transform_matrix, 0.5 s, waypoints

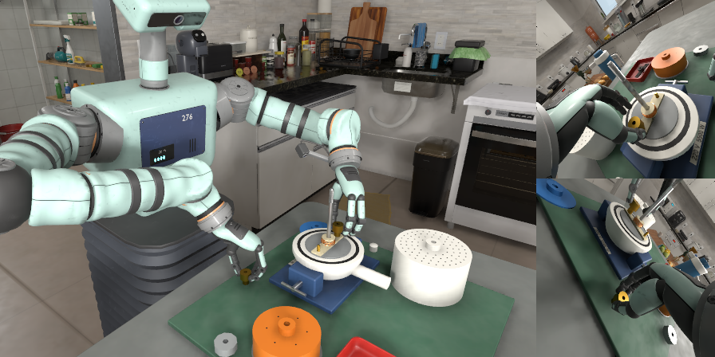R 423 -96 34, 0 0 -100, 93 38 0, 13, tips 13 24 104, 20 48 105, 5 51 105. L 535 56 111, 0 -21 -98, -87 49 -11, 40, tips 17 -10 105, 20 -63 106, 5 -62 105. Base. Camera 848 -534 491, -59 70 -40, 76 65 0
right matrix: -0.376 0.927 -0.003 0.423 0.927 0.376 0.002 -0.096 0.003 -0.002 -1.000 0.034; gripper: 0.013; thumb: 0.013 0.024 0.104; index: 0.020 0.048 0.105; middle: 0.005 0.051 0.105
left matrix: -0.500 -0.866 0.003 0.535 -0.847 0.488 -0.209 0.056 0.180 -0.107 -0.978 0.111; gripper: 0.040; thumb: 0.017 -0.010 0.105; index: 0.020 -0.063 0.106; middle: 0.005 -0.062 0.105
base: 0.000 0.000 0.000

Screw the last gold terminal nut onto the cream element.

right matrix: -0.376 0.927 -0.002 0.422 0.927 0.376 0.003 -0.097 0.004 -0.001 -1.000 0.034; gripper: 0.000; thumb: 0.013 0.037 0.100; index: 0.019 0.042 0.103; middle: 0.005 0.045 0.103
left matrix: -0.500 -0.866 0.003 0.538 -0.847 0.489 -0.208 0.058 0.178 -0.107 -0.978 0.111; gripper: 0.033; thumb: 0.012 -0.017 0.105; index: 0.020 -0.063 0.105
